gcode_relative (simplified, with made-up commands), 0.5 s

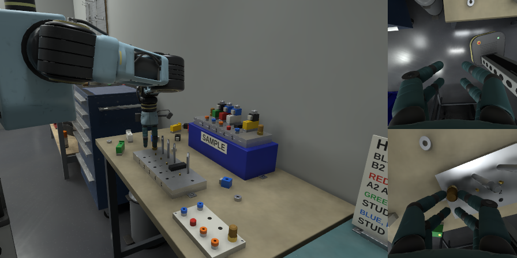R 448 100 912, 0 0 -100, -49 -87 0, 18, tips 18 -18 130, 19 16 131, -19 12 130, -19 -11 130. L 246 450 1030, 0 0 -100, -25 -97 0, 32, tips 19 24 131, 19 -24 131, -19 -24 131, -19 24 131. Base. Camera -93 -752 1288, 64 71 -30, 74 -67 2

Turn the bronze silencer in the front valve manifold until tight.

T1 G91 G1 X11.8 Y9.1 Z-0.3 A-0.1 B-0.1 C-48.4 S0.1
T1 M100 (thumb) 0.0 11.0 -3.7
T1 M100 (index) 0.0 -12.5 -6.5
T1 M100 (middle) 0.0 -12.8 -6.5
T1 M100 (ring) 0.0 13.8 -6.5
